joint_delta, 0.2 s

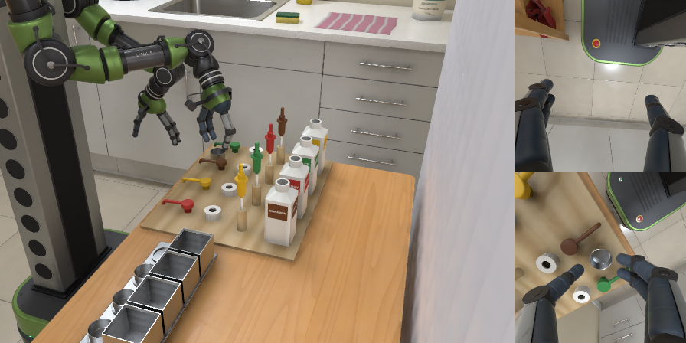R joints -46 3 90 -39 -83 -102, 420 32 825, 0 0 -100, -87 50 0, 47, tips 0 -32 145, 12 31 147, -12 31 147. L joints 1 -33 96 0 -103 -1, 122 222 696, 0 0 -100, -100 0 0, 126, tips 0 75 145, 12 -74 147, -12 -74 147. Torso joints 702. Base. Camera 871 -1015 1394, -27 82 -50, 95 31 1

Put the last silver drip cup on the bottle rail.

R500503469497522518501t500500500i500501500m500500500 B500500500
